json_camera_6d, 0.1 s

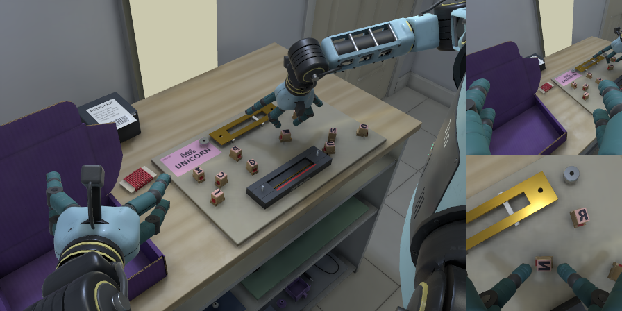R 128 -96 1047, -9 41 91, 98 -13 15, 112, tips 19 -89 118, 19 89 118, -19 23 131, -19 -23 131. L -153 48 533, -14 -39 91, 99 2 17, 112, tips 19 66 131, 19 -66 131, -19 -66 131, -19 66 131. Base. Camera 720, 1 -73 -68
{"right": {"position": [0.128, -0.096, 1.047], "rotation": [-0.178, -0.904, 0.389, 0.980, -0.127, 0.151], "gripper": 0.112, "thumb": [0.019, -0.089, 0.118], "index": [0.019, 0.089, 0.118], "middle": [-0.019, 0.023, 0.131], "ring": [-0.019, -0.023, 0.131]}, "left": {"position": [-0.153, 0.048, 0.533], "rotation": [0.086, -0.921, -0.379, 0.986, 0.024, 0.167], "gripper": 0.112, "thumb": [0.019, 0.066, 0.131], "index": [0.019, -0.066, 0.131], "middle": [-0.019, -0.066, 0.131], "ring": [-0.019, 0.066, 0.131]}, "base": [0.000, 0.000, 0.000]}

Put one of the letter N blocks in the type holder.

{"right": {"position": [0.128, -0.092, 1.050], "rotation": [-0.177, -0.904, 0.388, 0.980, -0.128, 0.151], "gripper": 0.112, "thumb": [0.019, -0.088, 0.118], "index": [0.019, 0.088, 0.118], "middle": [-0.019, 0.023, 0.131], "ring": [-0.019, -0.023, 0.131]}, "left": {"position": [-0.154, 0.048, 0.533], "rotation": [0.087, -0.921, -0.379, 0.986, 0.024, 0.167], "gripper": 0.112, "thumb": [0.019, 0.066, 0.131], "index": [0.019, -0.066, 0.131], "middle": [-0.019, -0.066, 0.131], "ring": [-0.019, 0.066, 0.131]}, "base": [0.000, 0.000, 0.000]}
